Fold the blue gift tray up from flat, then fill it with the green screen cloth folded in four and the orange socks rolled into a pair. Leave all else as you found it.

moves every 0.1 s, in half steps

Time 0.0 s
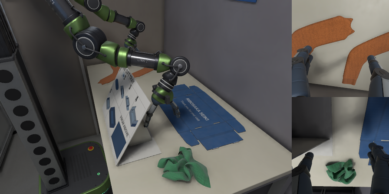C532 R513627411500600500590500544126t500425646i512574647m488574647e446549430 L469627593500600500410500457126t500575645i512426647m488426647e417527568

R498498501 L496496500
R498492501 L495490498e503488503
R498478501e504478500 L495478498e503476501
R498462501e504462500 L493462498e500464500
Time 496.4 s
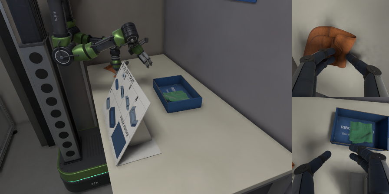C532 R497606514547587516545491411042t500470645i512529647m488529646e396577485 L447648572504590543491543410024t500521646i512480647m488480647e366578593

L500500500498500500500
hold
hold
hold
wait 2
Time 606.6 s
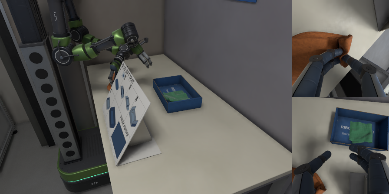C532 R497606514547587516545491411042t500470645i512529647m488529646e395577485 L442645526477587457460451422000t500510645i512496646m488496646e382577587

L509516526472500514500
L510516529473500513500
L508516528475500513500
L507514524479500510500
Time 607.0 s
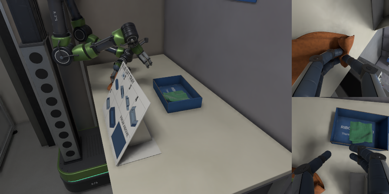C532 R497606514547587516545491411042t500470645i512529647m488529646e395577485 L443647530472579446464439429000t500511645i512496646m488496646e389576587

L504510517486500507500
L502506509493500505500
hold
hold
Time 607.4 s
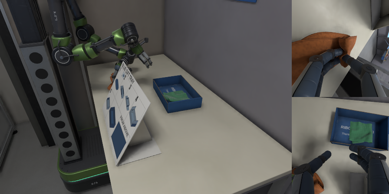C532 R497606514547587516545491411042t500470645i512529647m488529646e395577485 L444648531469575441466433433000t500511645i512496646m488496646e393575587

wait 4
L498498500t500488494i500507496m500508495
L496496499t500497497i500498499m500499498
L496496499503500497500t500507500i500487501m500488500
L496498499510500494500t500511501i500484501m500485501
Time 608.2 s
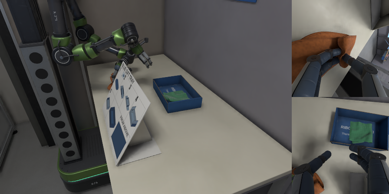C532 R497606514547587516545491411042t500470645i512529647m488529646e395577485 L444648531469575441466434433002t500511644i512493645m488493645e393575587

L498500500521500490500t500512502i500485501m500484501
L498500500532500484500t500507501i500492501m500491501
L498498500539500480500t500502500m500497500
L498498502544500477500i500499500
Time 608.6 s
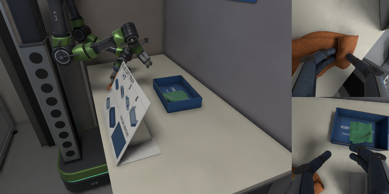C532 R497606514547587516545491411042t500470645i512529647m488529646e395577485 L444648531475584452462446425026t500522646i512480647m488479646e387576587

L500498502546500475500
L500498502546500475500
L500498502546500475500
L500498502546500475500
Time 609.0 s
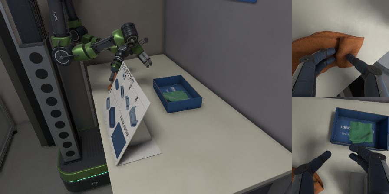C532 R497606514547587516545491411042t500470645i512529647m488529646e395577485 L444649532488597478456475414025t500522645i512479646m488480646e381577588

L500500502546500477500
L500500500544500477500
L498500498542500478500
L497498497542500478500
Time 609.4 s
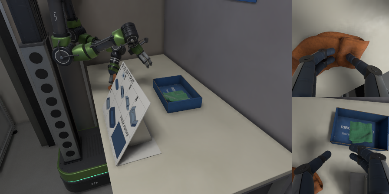C532 R497606514547587516545491411042t500470645i512529647m488529646e395577485 L445649533500600501454501411025t500522645i512479646m488480646e378578588

L495498495537500481500
L495498495532500482500
L497498497521500488500
hold
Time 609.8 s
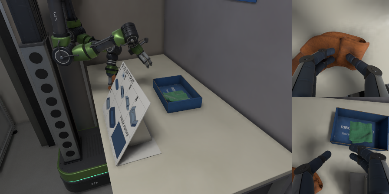C532 R497606514547587516545491411042t500470645i512529647m488529646e395577485 L445648533509598518455520413025t500521645i512479646m488480646e378577587

hold
hold
hold
hold
L497500497507498495500t500497500i500504500m500504500
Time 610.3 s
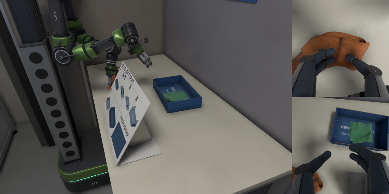C532 R497606514547587516545491411042t500470645i512529647m488529646e395577485 L445648533509598519455521413025t500521645i512479646m488480646e378578587

L495500495514496493500t500496500i500505500
L494500490518494492500t500496500m500505500
L492500490520492492500t500496500i500505500m500505500
L492500490518490492500t500496500i500504500
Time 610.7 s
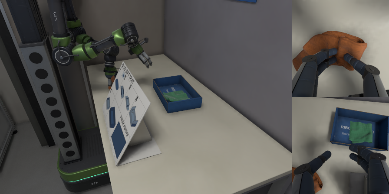C532 R497606514547587516545491411042t500470645i512529647m488529646e395577485 L444648532512596526458529414015t500516645i512484647m488484646e378577586

L492500490518490492500t500499500i500502500m500502500
L493502492509490496500t500493498i500506498m500506498
L497502497498490500500t500488495i500510496m500510496
L498502502484490507500t500488495i500510496m500510496
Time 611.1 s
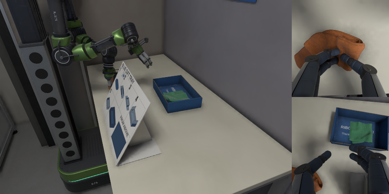C532 R497606514547587516545491411042t500470645i512529647m488529646e395577485 L444649531513594533465535413000t500507642i512492644m488491645e379577584

L499502506471490510500t500493497
L500502508462494514500t500498500i500502500m500504499
L500504508456496515500t500500501i500500501m500503500
L500504508452498516500t500501501i500499501m500502500
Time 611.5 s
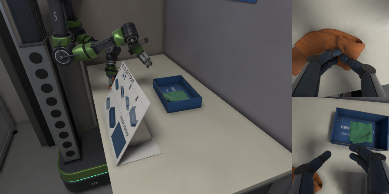C532 R497606514547587516545491411042t500470645i512529647m488529646e395577485 L443649531504599514466515407000t500507643i512494644m488491645e377578587

L500504508453498517500t500502501i500499501m500501500
L501502506463500512500t500502501i500498501
L499502504476500507500t500503501i500498501m500500501
Lt500503502i500498501m500499501
